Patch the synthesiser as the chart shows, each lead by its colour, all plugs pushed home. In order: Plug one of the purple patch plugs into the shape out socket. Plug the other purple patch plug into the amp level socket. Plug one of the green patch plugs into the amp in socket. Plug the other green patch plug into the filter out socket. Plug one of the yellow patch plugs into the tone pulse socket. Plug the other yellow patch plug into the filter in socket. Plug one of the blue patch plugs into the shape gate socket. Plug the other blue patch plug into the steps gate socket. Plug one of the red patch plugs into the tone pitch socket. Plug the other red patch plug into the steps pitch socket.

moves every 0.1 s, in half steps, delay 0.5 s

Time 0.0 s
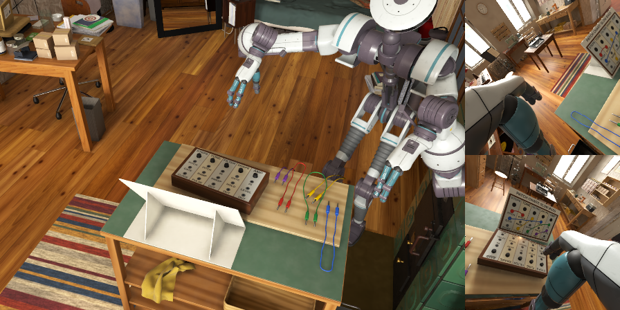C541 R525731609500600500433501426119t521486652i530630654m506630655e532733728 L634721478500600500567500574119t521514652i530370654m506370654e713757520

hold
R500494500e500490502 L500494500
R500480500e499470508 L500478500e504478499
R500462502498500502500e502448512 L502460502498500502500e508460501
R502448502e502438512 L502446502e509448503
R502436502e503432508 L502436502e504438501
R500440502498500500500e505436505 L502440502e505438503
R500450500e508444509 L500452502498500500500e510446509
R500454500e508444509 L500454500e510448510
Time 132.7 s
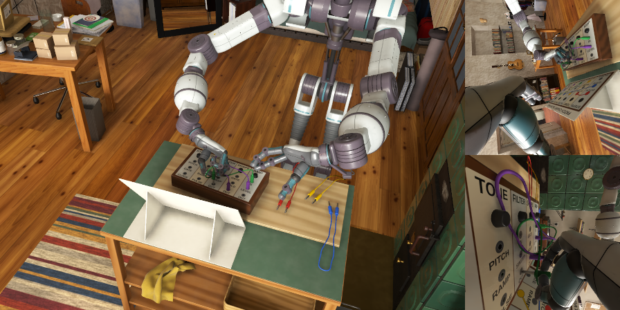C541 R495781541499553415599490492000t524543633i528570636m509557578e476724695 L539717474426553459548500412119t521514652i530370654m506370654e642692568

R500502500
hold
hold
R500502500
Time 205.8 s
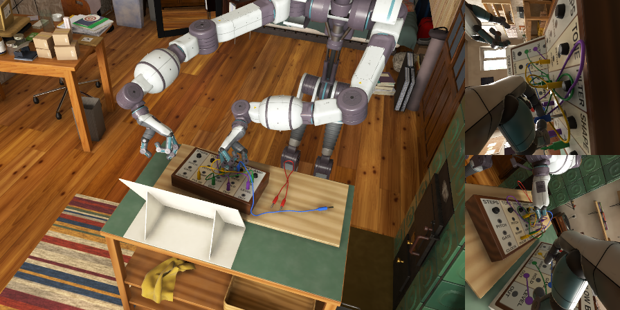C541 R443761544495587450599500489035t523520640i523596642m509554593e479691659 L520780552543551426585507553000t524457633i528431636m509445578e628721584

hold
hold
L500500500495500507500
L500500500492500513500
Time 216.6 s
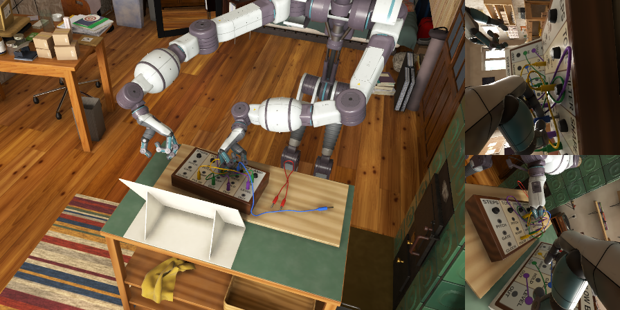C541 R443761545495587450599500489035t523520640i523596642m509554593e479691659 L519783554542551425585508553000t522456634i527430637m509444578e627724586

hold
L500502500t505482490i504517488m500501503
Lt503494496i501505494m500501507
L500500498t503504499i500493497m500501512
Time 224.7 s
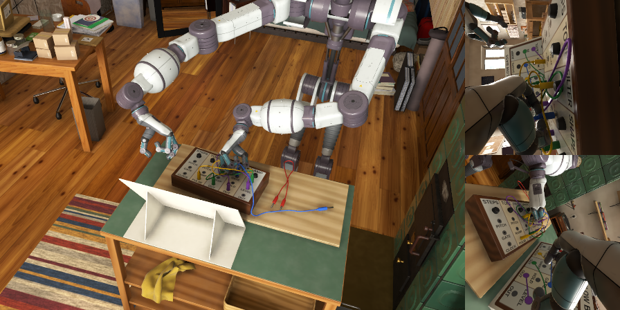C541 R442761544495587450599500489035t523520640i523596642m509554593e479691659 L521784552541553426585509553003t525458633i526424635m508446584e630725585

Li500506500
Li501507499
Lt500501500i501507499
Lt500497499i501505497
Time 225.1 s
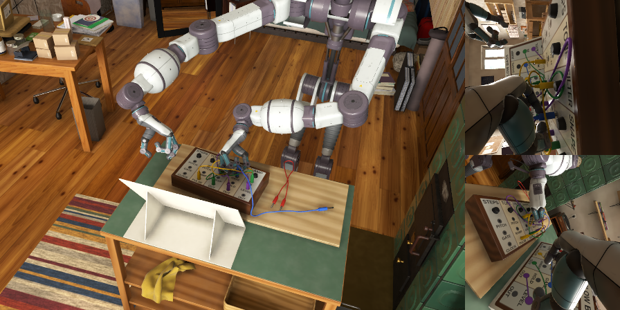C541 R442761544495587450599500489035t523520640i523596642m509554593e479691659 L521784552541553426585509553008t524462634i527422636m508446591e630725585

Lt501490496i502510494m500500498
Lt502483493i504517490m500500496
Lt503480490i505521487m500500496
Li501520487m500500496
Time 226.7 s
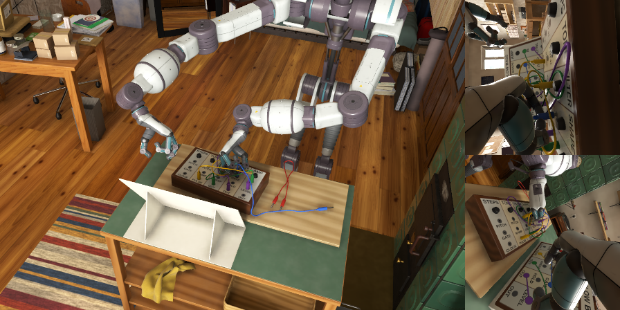C541 R442761544495587450599500489035t523520640i523596642m509554593e479691659 L521785552541553426585509553000t523456632i527430636m509445580e630726585

L500504502
L500508500
L500512500
L500514502
L500518500
L500522500
L502522500
L502522500
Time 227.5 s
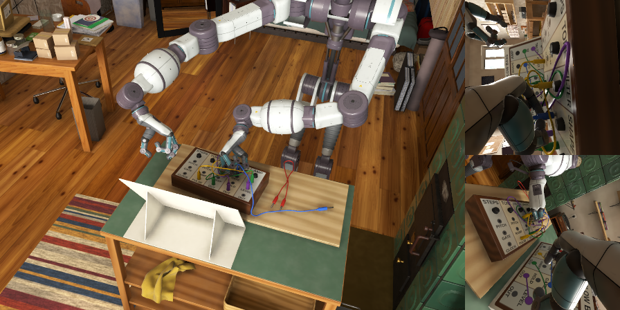C541 R443761545495587450599500489035t523520640i523596642m509554593e480691659 L521785551541553426584509553000t523455632i527430635m509445579e630726586

hold
hold
hold
L502508500t504485494i503516491
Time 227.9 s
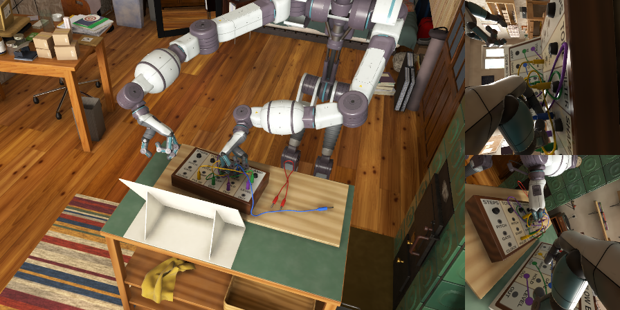C541 R443761545495587450599500489035t523520640i523596642m509554593e480691659 L520786552540554426584510553000t522455631i527430635m509445579e630726586

L502502500t502500502i500501499m500501505
Lt500514506i496481505m500500507
L500502502t500523507i496474505m500502510
L494484513t500523505i495474504m500500509
L486466527500500498500t501513502i497482501m500499509
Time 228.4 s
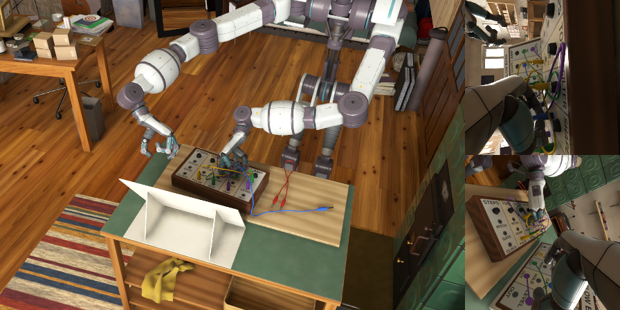C541 R443762545495587450599500489035t523520640i523596642m509554593e480691659 L520787552539555426584510553000t522455631i527430635m509445579e630727586

L475448543507500503500t500504501i497489501m500499505e480480499
L468442550515500506500i500501500m500500501
L464442553530502511500i501506500
L465454555541502517500t501500500i501507500
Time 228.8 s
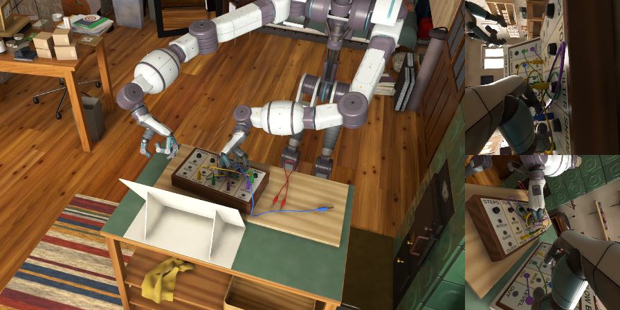C541 R442762545495587450599500489035t523520640i523596642m509554593e479691659 L520787552540554426584509553018t522468637i525414640m509446586e630727586

L468460550546502521500m500500499
L469464546546502521500
L472468539541502517500e502504502
L477476532535500514500
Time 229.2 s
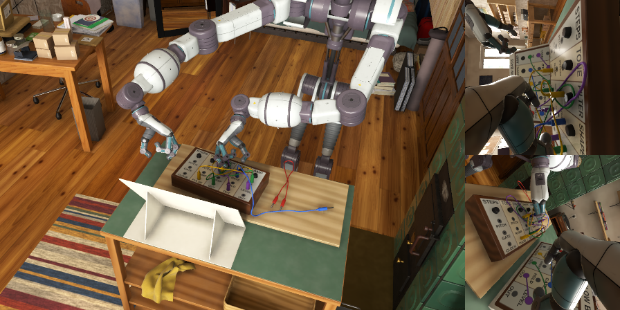C541 R442761544495587450599500489035t523520640i523596642m509554593e479691659 L516777560538559429585509553039t522480640i522397642m509446594e627724586

L485486519520500509500
hold
hold
hold
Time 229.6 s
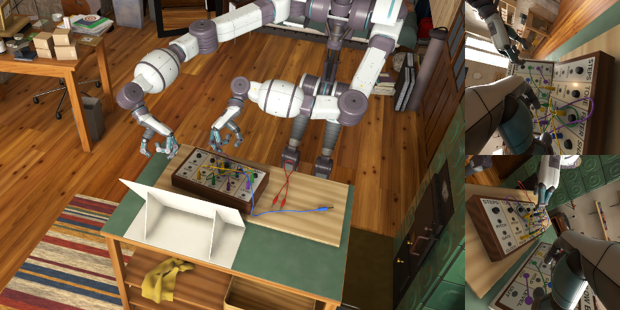C541 R443761544495587450599500489035t523520640i523596642m509554593e479691659 L508768572528582451585503553035t523480640i523404642m509446593e628725586

hold
hold
L500504500
hold
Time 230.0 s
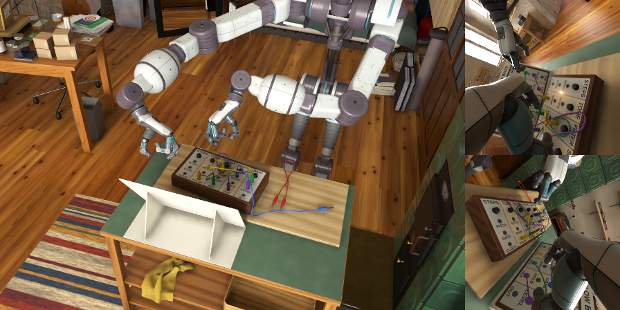C541 R442761545495587450599500489035t523520640i523596642m509554593e479691659 L505765577523591465585499553035t523480640i523404642m509446593e627726587

hold
hold
L513484514t500498497i500502497
L529466526502502502500t501495493i502505493
L558452531505512503500t501492494i502508494
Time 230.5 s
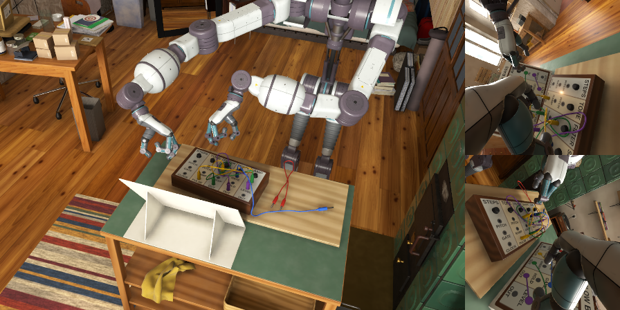C541 R442761544495587450599500489035t523520640i523596642m509554593e479691659 L505765577522591465585500553035t523480640i523404642m509446593e628726587

L585450524509524503500t501490496i502509497e593498460
L609460506515538506500t500491499i500505500e636498451
L617474486519550507500i500505500e665496454
L617492474523558504500t500496500i500505500
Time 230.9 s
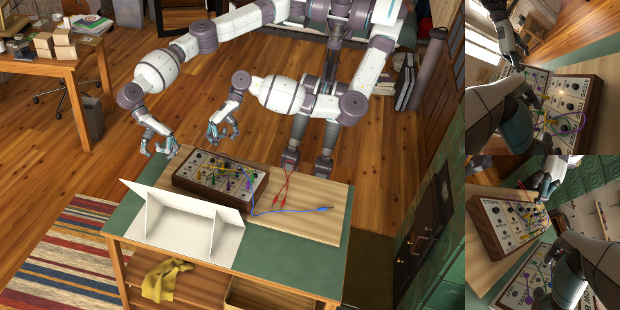C541 R442761544495587450599500489035t523520640i523596642m509554593e479691659 L506765578522591465585500553035t523480639i523404641m509446593e628726587

L610500465525560502500t500501500
L603510460526558500500t501500500
L598516455528558499500t500502500
L595522451528558495500t500498499i501504499m500500499
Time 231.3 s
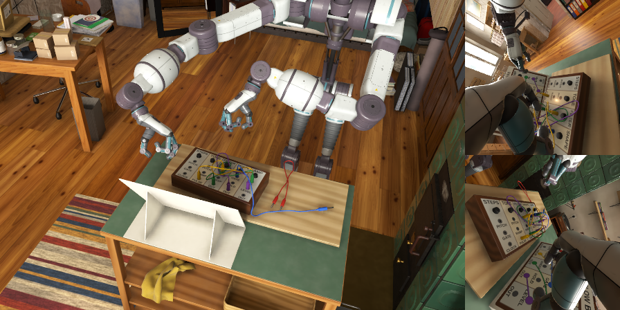C541 R442761545495587450599500489035t523520640i523596642m509554593e479691659 L521755583513593466593500538019t524469633i525414635m509446593e647726579

L594526446525558494500t500499500i500500501m500499500
L592532442525558492500i500501500m500499500
L589536440525558490500t500499500i500498500m500500501
L585544439524558486500i500499500
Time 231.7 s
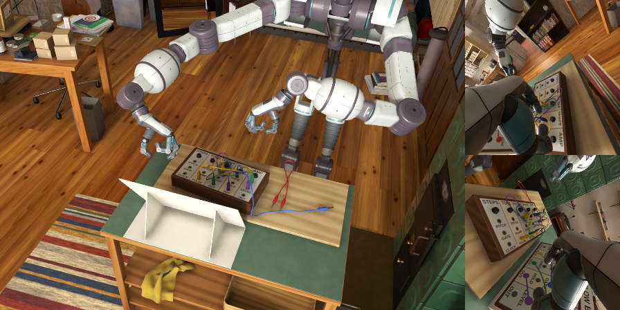C541 R443761544495587450599500489035t523520640i523596642m509554593e479691659 L544755576500598478600499496014t524467633i526419635m509446593e680723573

L582550435521558482500
L581558429517558481500
L579566426515558479500
L571578425510556478500e416484486
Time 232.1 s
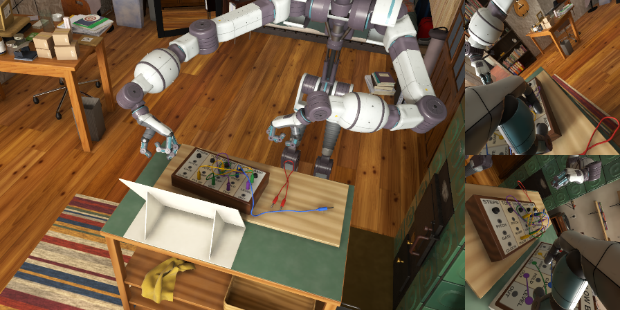C541 R443761545495587450599500489035t523520640i523596642m509554593e479691659 L564760566498600496589499455013t525466633i526420636m509445593e696719572

L562584425509550478500e407484489
L548588425505542481500e398490497
L533588432502532486500
L517580444498520490500
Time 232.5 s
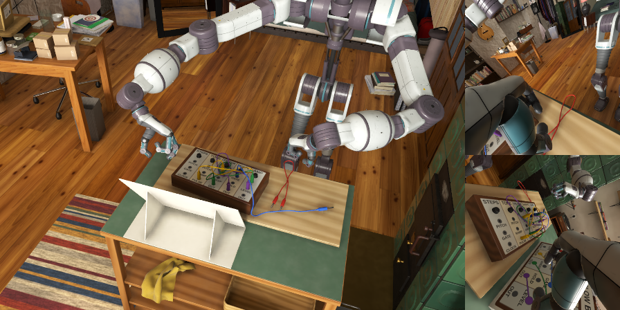C541 R442761544495587450599500489035t523520640i523596642m509554593e479691659 L582770553509599508562501422012t525465633i526419635m509446593e690718571

L507568456497510492500
L501550467
L498534478
L498518490
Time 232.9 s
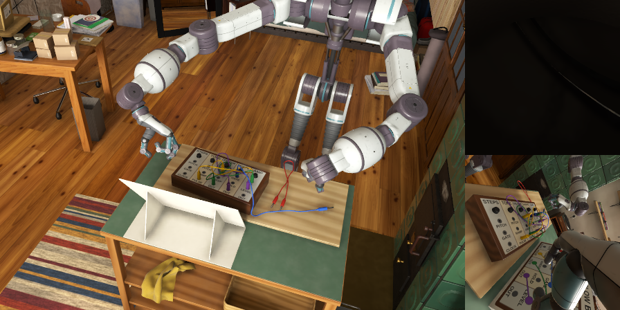C541 R442761544494587450599500489035t523520640i523596642m509554593e479691659 L596787537525596510531502405012t525465633i526419635m509446593e672717570

hold
hold
hold
L500502500
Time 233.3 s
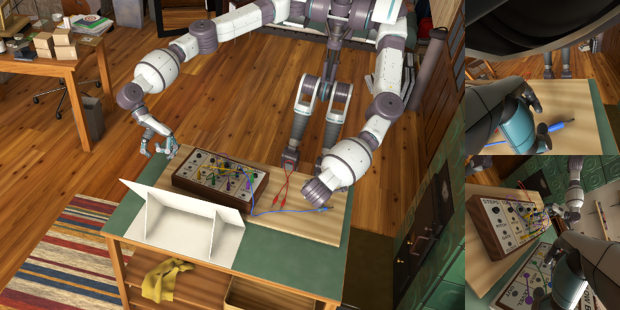C541 R442761544495587450599500489035t523520640i523596642m509554593e479691659 L598801527530595508522502403012t525465633i526419635m509446593e653718573

L504504499
L508504499
L510504498
L510504500
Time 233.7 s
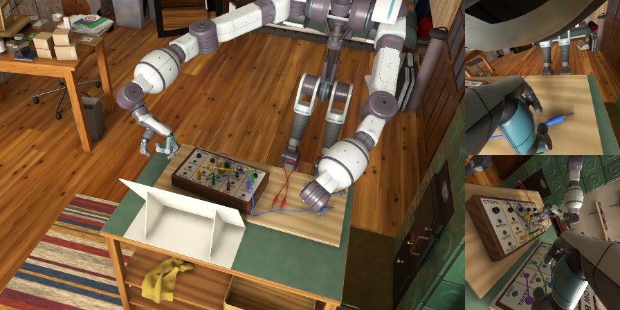C541 R442761544495587450599500489035t523520640i523596642m509554593e479691659 L598804526530595507522500402012t525465633i526419635m509446593e650718574

L512506500500498500500
L512506498
L510504498
L510504500
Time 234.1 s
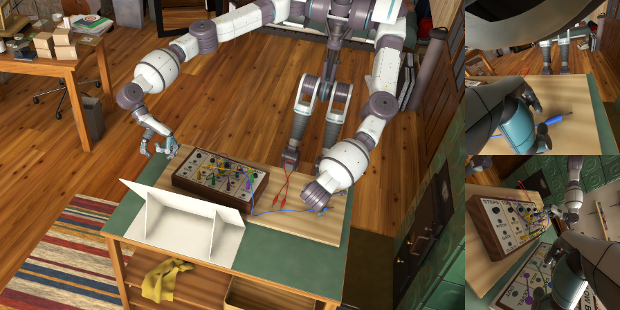C541 R442762545495587450599500489035t523520640i523596642m509554593e479691659 L599804526530595507522500402012t525465633i526419635m509446593e651718574

L510506500
L508508501
L506508501
L506510501
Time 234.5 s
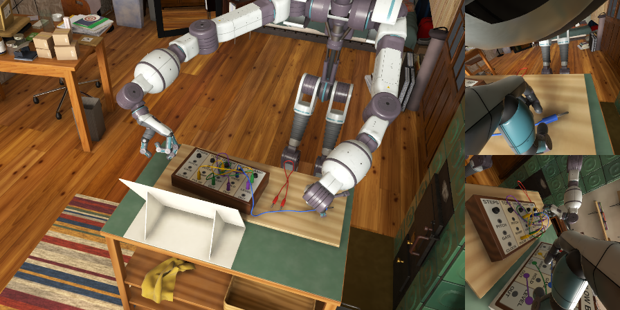C541 R443761544495587450599500489035t523520640i523596642m509554593e479691659 L601805526530595507523500403012t525465633i526419635m509446593e653719574

L504512501
L504512501
L502512502
L502512500
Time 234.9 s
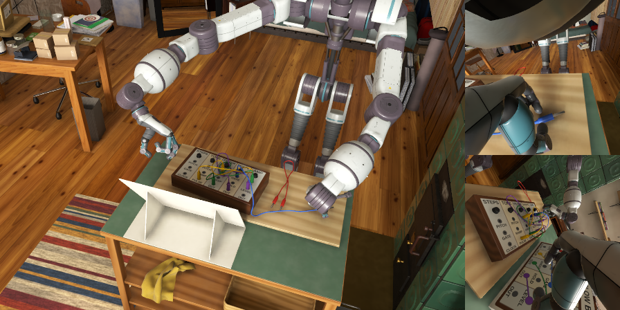C541 R443761544495587450599500489035t523520640i523596642m509554593e479691659 L603807526530595507523500403012t525465633i526419635m509446593e655720574

L500510500
L500500500
Lt499500501
hold
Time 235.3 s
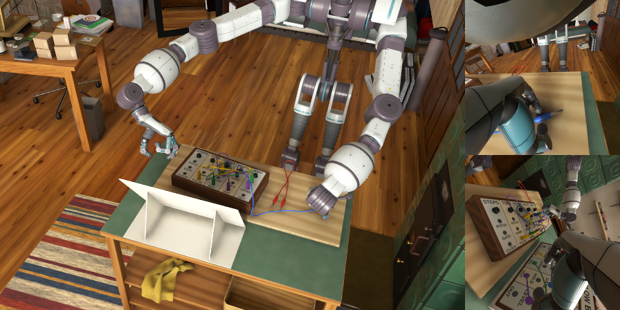C541 R442761544495587450599500489035t523520640i523596642m509554593e479691659 L604809526530595507523500403012t525465633i526419635m509446593e655721574

hold
hold
Li499500500
Lt500499500i500502500
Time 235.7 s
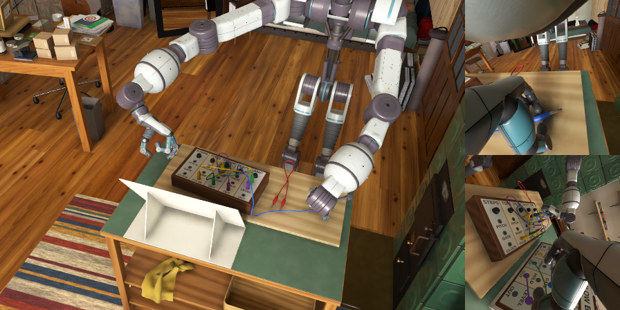C541 R442761545495587450599500489035t523520640i523596642m509554593e480691659 L604810526530595507523500403012t525465633i526419635m509446593e654721574

Lt500496500i501505500
hold
Li501505500
Li500505500
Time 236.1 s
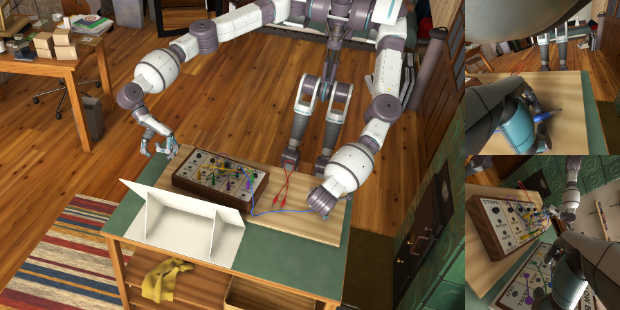C541 R442761545495587450599500489035t523520640i523596642m509554593e479691659 L605810526530595507523500403012t524464633i526419635m509446593e655721574

Lt499498500i500505500
Lt499497500i500505500
Lt500496500i500501500
Lt500501500i500501500
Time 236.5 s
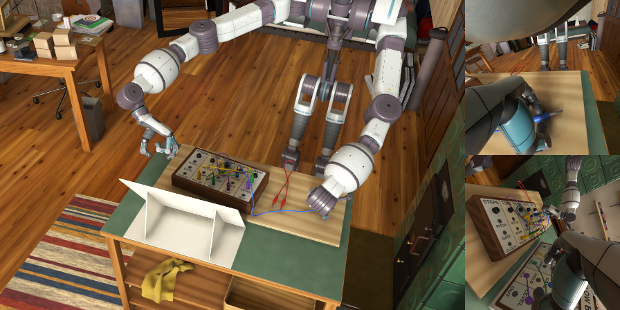C541 R442761544495587450599500489035t523520640i523596642m509554593e479691659 L604810526530595507523500403007t524461633i527424635m509446593e655721574

Lt501498499i501503498m500500498
Lt500496498i501506497m500501496
Lt500494497i501507496
Li501506497m500500496
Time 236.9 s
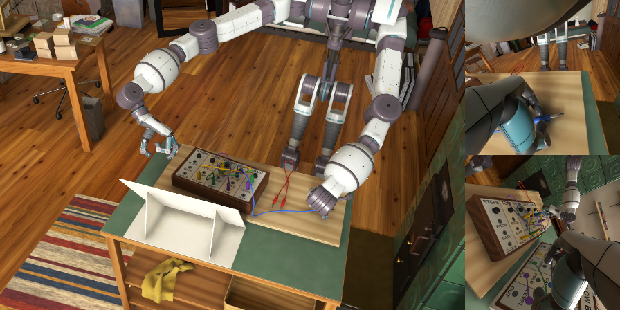C541 R443761545495587450599500489035t523520640i523596642m509554593e479691659 L604810526530595507523500403002t524459633i527429636m509446593e655721574

Lt501493498i501506498m500500496
Lt501495499i501504499m500500496
Lt500497499i500502499m500500496
Li500503499m500500496
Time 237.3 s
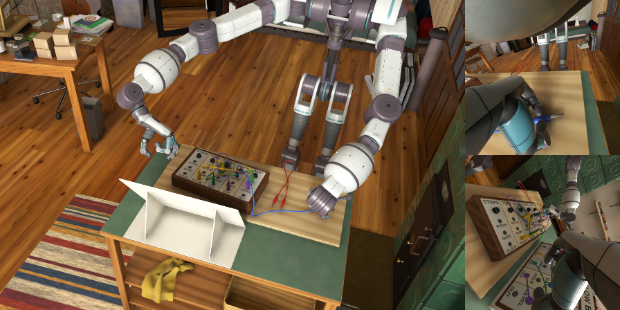C541 R442761545495587450599500489035t523520640i523596642m509554593e479691659 L604810526530595507523500403000t524459633i527430635m509446591e655721574

R496500503 L500496502t501496499i501504498
R482498515500502500500 L502476512t501493497i501507496m500499498
R465494534500506500500 L504452524t502491496i502509495m500499498
R445490556500514500500 L497426541500498502500t501490496i502510495m500499498
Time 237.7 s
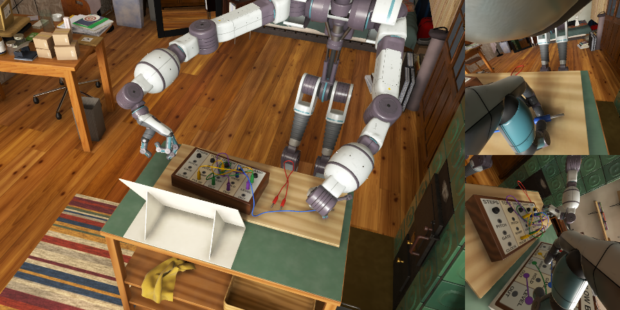C541 R442761545495587450599500489035t523520640i523596642m509554593e479691659 L604810526530595507523500403000t524458633i527430636m509446586e655721574

R431488571500520500500 L483410556501494506500t501488495i502511494m500499498
R418490581498522500500e459490582 L464406563498490512500t501486494i502513493m500499498e578488491
R413494584498524500500e463488579 L446410562497484519500t502484492i503514491e566490495
R411494584500526500500e468490576 L429420559496478523500t503483491i504516490e553498499
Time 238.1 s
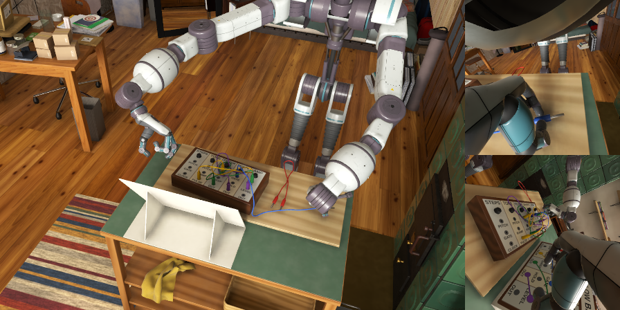C541 R440761546494587451599500488035t523520640i523596642m509554593e479691660 L605806528530595507523500403000t524458633i527430635m509445582e658721573

R412498582500526500500e473494569 L421432558494474527500t503481490i504518489
R418498577500524500500e480496560 L410440556491474530500
R423498572500522500500e484498551 L403444551487472533500t502480490i504519489
R435506560500518500500e490500536 L397454550485470533500
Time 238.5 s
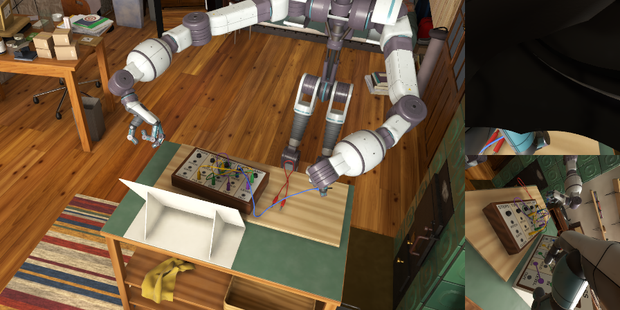C541 R425759562487587452596500474035t523520640i523596642m509554593e471690675 L599788539524597505527498404000t524457633i527431635m509444579e676719571

R449514547500514500500 L394462546483470533500
R467514530498508500500 L390464543479470534500
R479516520500506500500 L389470541477468532500
R491510508 L385474540475468533500
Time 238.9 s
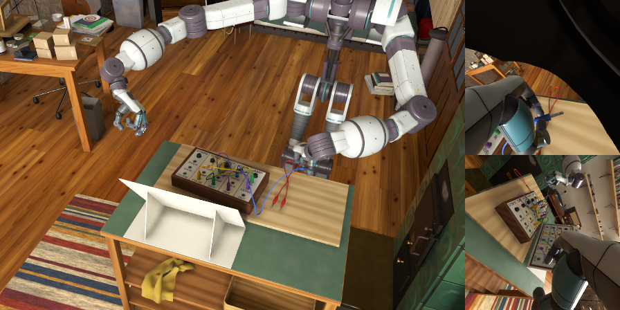C541 R406758579478587455590500456035t523520640i523596642m509554593e466688690 L581774551505600501544499410000t525457633i527431635m509444579e685719571

L382478536471468531500
L380484534469468530500
L378486533468468528500
L375492529466468526500
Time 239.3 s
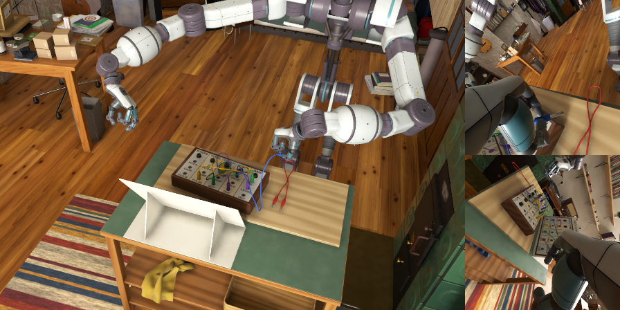C541 R397761589475587457586499449035t523520640i523596642m509554593e465689696 L558766560485598486563499422000t524457633i527431635m509444579e686724573

L372496526464468524500
L370502522463468520500
L371506516461468519500
L371510508460468517500
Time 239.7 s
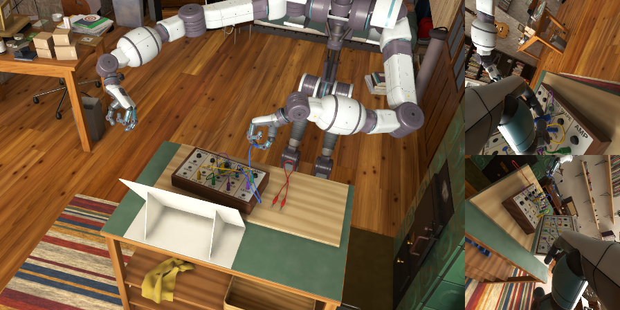C541 R396761589474587457585500448035t523520640i523596642m509554593e465689696 L533762567472588462580499439000t524457633i527431635m509444579e678730576

L372518501462470513500
L377528490463472510500e374494558
L389534478467476508500e384450522
L413534464477486506500e409430499
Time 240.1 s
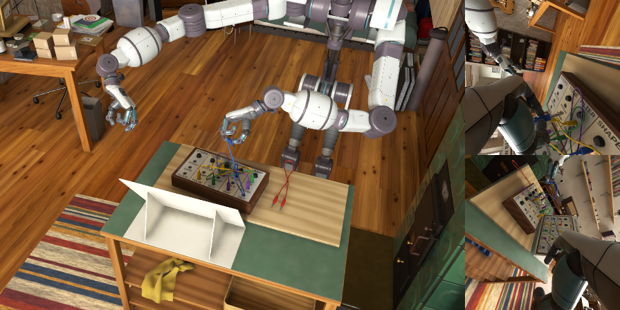C541 R396761589474587458585500448035t523520640i523596642m509554593e465689696 L506761570473572436592499460000t524457633i527431635m509444579e658740584

L440536459489494504500e434436493
L465528461e460446489
L481518473e477460486
L492510487500502500500e490478490
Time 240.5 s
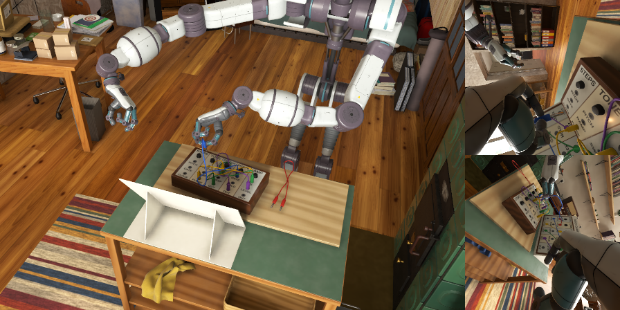C541 R396761589474587457585500448035t523520640i523596642m509554593e465689696 L481765569484551416598499481000t524457633i527431635m509444579e631745599

hold
L500500498t502484492i503515491m500500499
Lt501488494i502512494m500500498
Lt501491495i501509495
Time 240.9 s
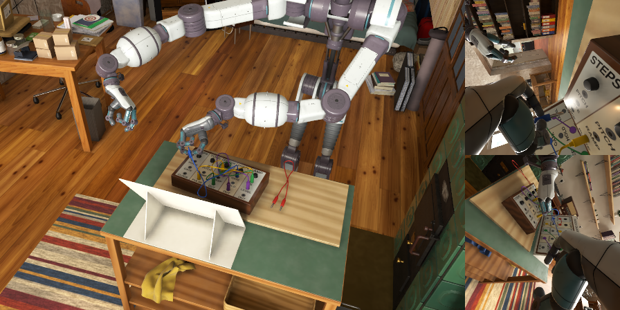C541 R396761589474587457585500448035t523520640i523596642m509554593e465689696 L469771561488544411599500486000t524457633i527431635m509444579e615732599

hold
L500498498m500500501
R500502500 L500496498
hold
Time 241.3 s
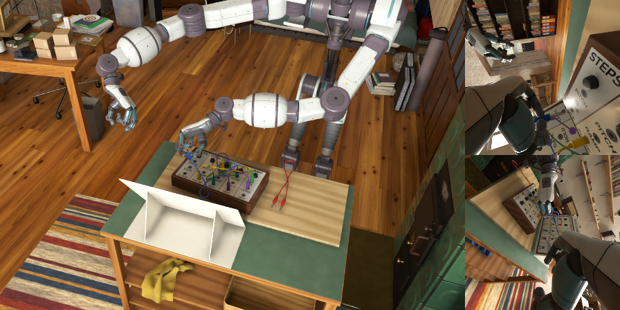C541 R396761589474587457585500448035t523520640i523596642m509554593e465689696 L468772560487544411599500486000t524457633i528431636m509444578e614729598

hold
hold
hold
hold
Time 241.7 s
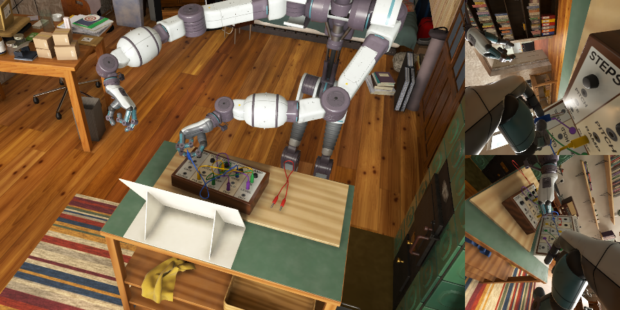C541 R396761589474587458585500448035t523520640i523596642m509554593e465689696 L468772560487544411599500486000t524458633i527431636m509444578e614729598

hold
hold
hold
hold
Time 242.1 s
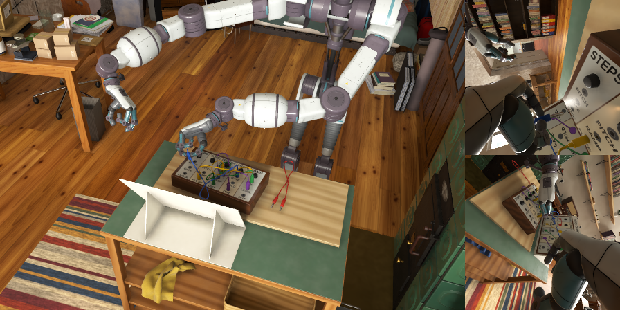C541 R396761589474587457585500448035t523520640i523596642m509554593e465689696 L469772559487544411599500486000t524458633i527431636m509444578e614729598

L499508504505498505500
L497518509512498510500e504504499
L498528511512498512500e503496495
L499530506510500510500t502489495i502510495e502500500
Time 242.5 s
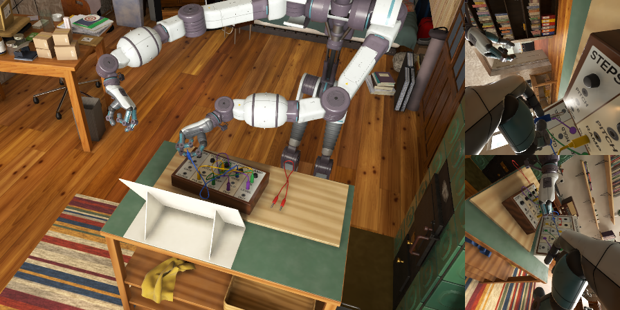C541 R396761589474587457585500448035t523520640i523596642m509554593e465689696 L469772560487544411599500486000t524458633i527431636m509444578e614729598

L499528504507500505500i502509495e501510506
L500524502t502490496e499512508
R500500500 Lt501490496
L500502498
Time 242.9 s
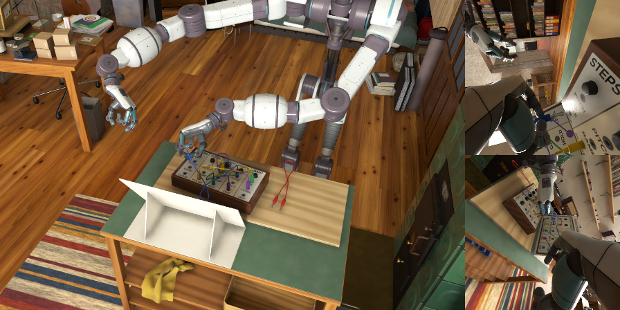C541 R396762589474587458585500448035t523520640i523596642m509554593e465689696 L468775561486548414599505487000t524458633i527431636m509444578e614730598

hold
hold
hold
hold
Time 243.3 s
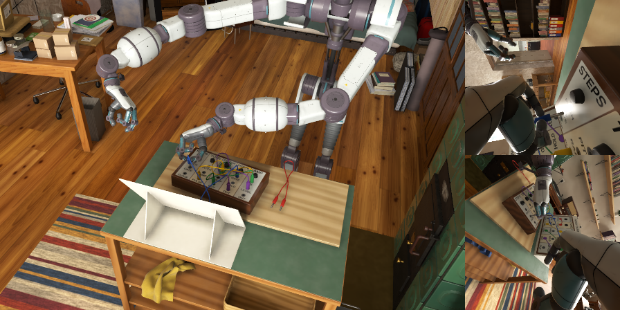C541 R396762589474587458585500448035t523520640i523596642m509554593e465689696 L468780562485551415599509488000t525458633i528431636m509444578e614731599

hold
hold
hold
hold
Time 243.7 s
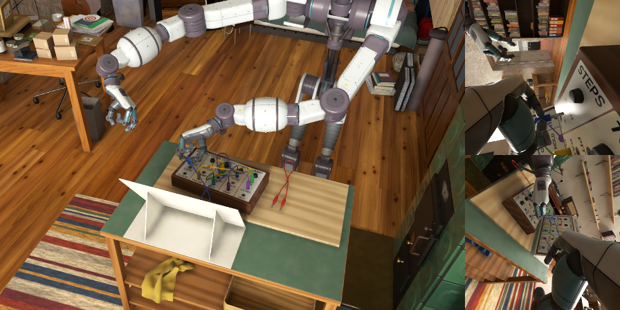C541 R396761589474587458585500448035t523520640i523596642m509554593e465689696 L468780562485551415599509487000t524458633i528431636m509444578e614731599

L500500500500500502500
L500502500501500504500
hold
L500504502
